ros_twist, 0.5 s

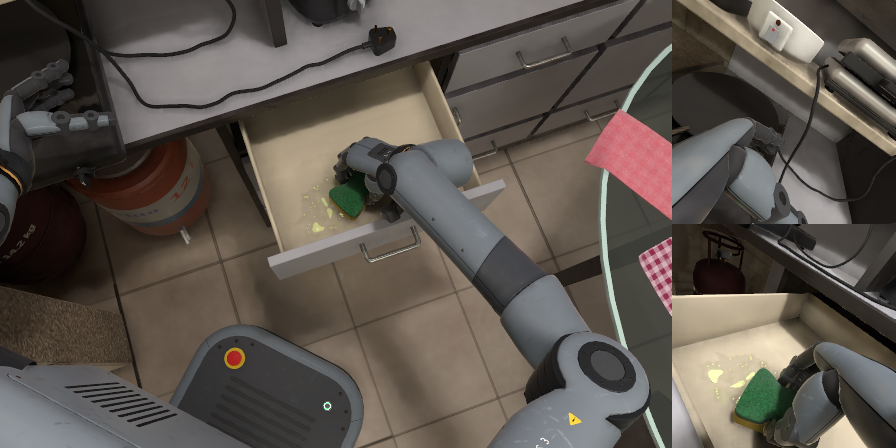R 524 2 27, -20 5 -98, 34 94 -2, 39, tips 16 16 124, 26 71 125, 6 71 125, -13 40 65. L 400 357 279, 83 -38 -40, -31 -92 24, 96, tips 17 13 122, 29 -106 124, 6 -107 125, -18 -107 121. Camera 239 -101 947, 22 11 -97, 44 -90 -1

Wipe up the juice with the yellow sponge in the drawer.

right_twist: {linear: {x: -0.093, y: 0.047, z: -0.001}, angular: {x: 0.00, y: 0.00, z: 0.17}}
right_gripper: {position: 0.024}
right_thumb: {thumb_x: 0.000, thumb_y: 0.000, thumb_z: 0.000}
right_index: {index_x: 0.000, index_y: 0.000, index_z: 0.000}
right_middle: {middle_x: 0.000, middle_y: 0.000, middle_z: 0.000}
right_ring: {ring_x: 0.000, ring_y: 0.000, ring_z: 0.000}
left_twist: {linear: {x: 0.000, y: 0.000, z: 0.000}, angular: {x: 0.00, y: 0.00, z: 0.00}}
left_gripper: {position: 0.096}
left_thumb: {thumb_x: 0.000, thumb_y: 0.000, thumb_z: 0.000}
left_index: {index_x: 0.000, index_y: 0.000, index_z: 0.000}
left_middle: {middle_x: 0.000, middle_y: 0.000, middle_z: 0.000}
left_ring: {ring_x: 0.000, ring_y: 0.000, ring_z: 0.000}
